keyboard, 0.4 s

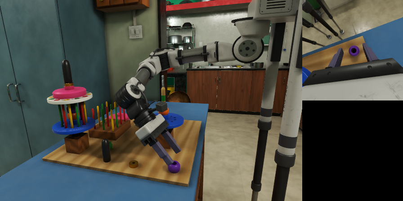R 53 306 525, 58 76 -28, -44 1 -90, 60. Base. Camera 1172, -1 25 97, 100 4 0

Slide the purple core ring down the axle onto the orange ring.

> f26
